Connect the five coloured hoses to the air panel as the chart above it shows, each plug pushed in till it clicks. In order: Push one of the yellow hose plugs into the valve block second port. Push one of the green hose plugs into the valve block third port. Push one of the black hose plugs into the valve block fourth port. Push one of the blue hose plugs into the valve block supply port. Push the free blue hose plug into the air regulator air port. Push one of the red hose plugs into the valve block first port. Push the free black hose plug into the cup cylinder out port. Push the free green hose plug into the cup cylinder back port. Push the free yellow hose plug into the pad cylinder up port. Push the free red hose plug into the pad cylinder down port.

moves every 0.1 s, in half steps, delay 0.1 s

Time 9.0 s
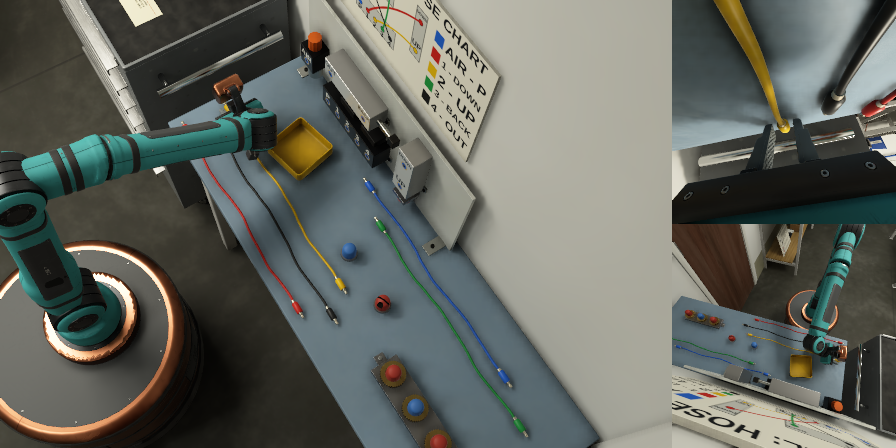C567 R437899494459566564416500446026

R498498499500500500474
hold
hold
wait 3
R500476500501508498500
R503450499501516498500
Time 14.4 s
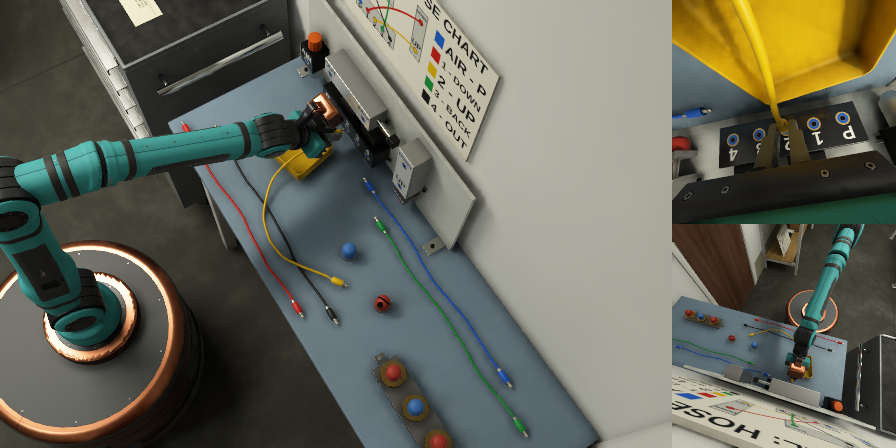C567 R507885470563565541445500584013

R525498516
R524496518
R522496517
hold
hold
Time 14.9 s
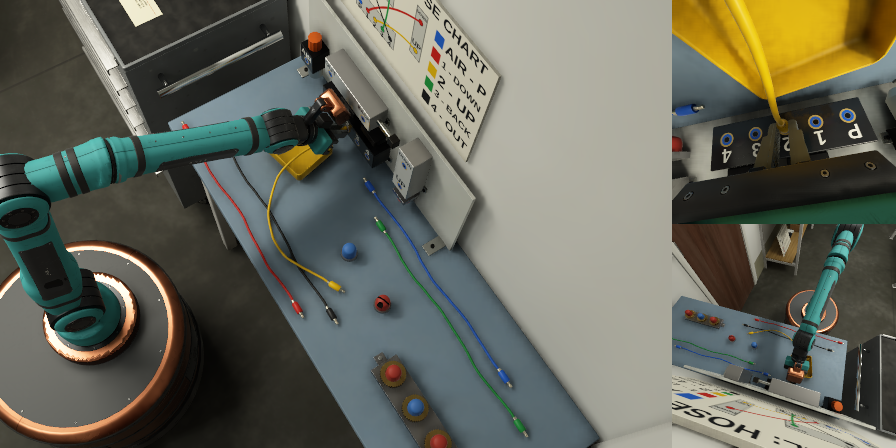C567 R510885472562567540446500584013

R506496506
R501496503
R496496499
R492496497
hold
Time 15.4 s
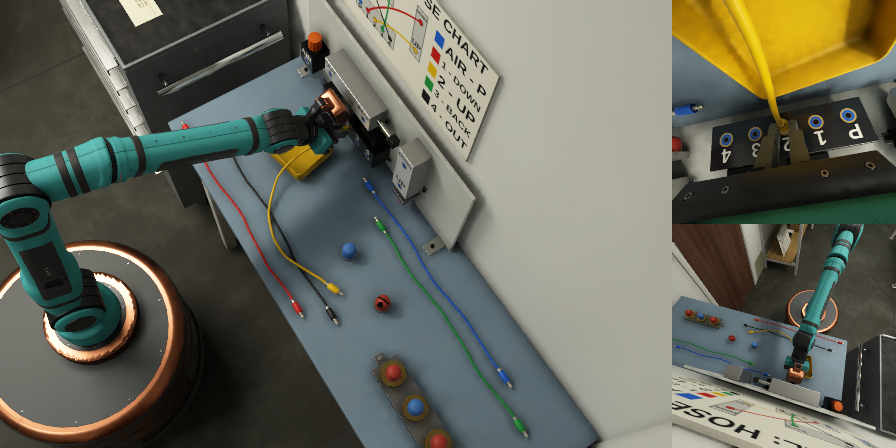C567 R510885472563566541446500584013

R492496497501500498500
hold
hold
hold
R494496498500500500513
hold
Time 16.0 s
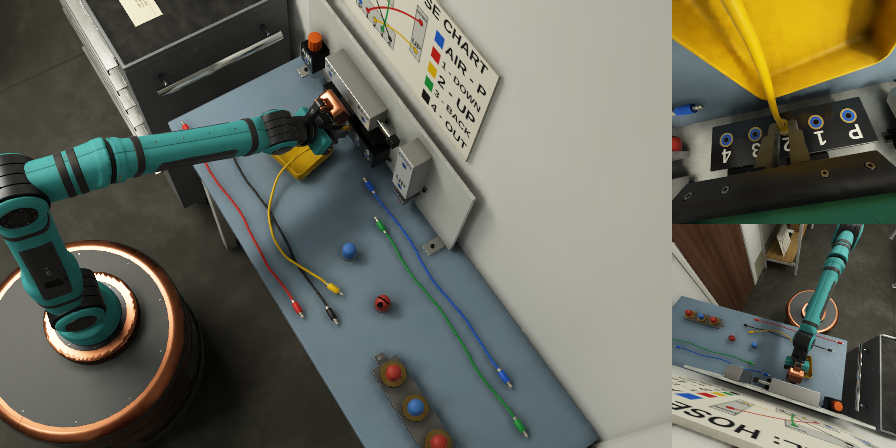C567 R510886472564565541446500584013

hold
hold
R497496498
R487480491
R476464482500498500500
R477452461500488500500
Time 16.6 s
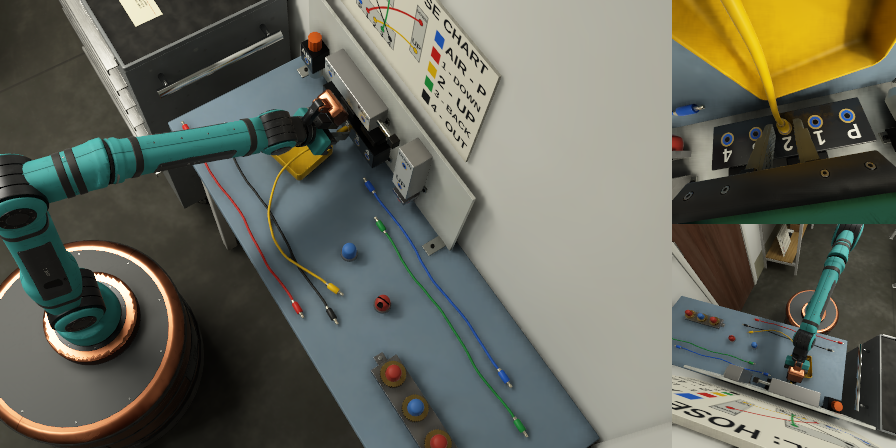C567 R509885471564565541446500584026

R486450441500476500500
R508464426500462500500
R527480421500452500500
R540494420500446500500
R546500421501444499500
